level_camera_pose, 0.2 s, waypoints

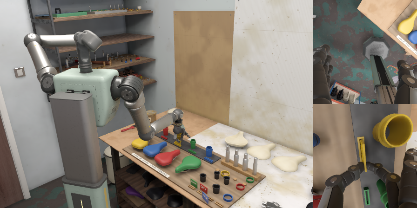R 122 992 1768, 4 99 16, 76 -13 64, 0, tips 0 -8 144, 23 85 143, 0 7 146, -23 85 143. L -517 522 1824, 0 100 0, 96 0 -29, 126, tips 0 76 145, 23 -74 147, 0 -74 147, -23 -74 147. Base. Camera 1059, -2 36 93, 100 5 0
R531748692504599516576487564000t500500500i500500500m500500500r500500500 L371630706500600500596500471126t500500500i500500500m500500500r500500500 B500500500

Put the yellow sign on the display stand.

R530750693509599510575486564000t500524485i500506496m500463473r500506496
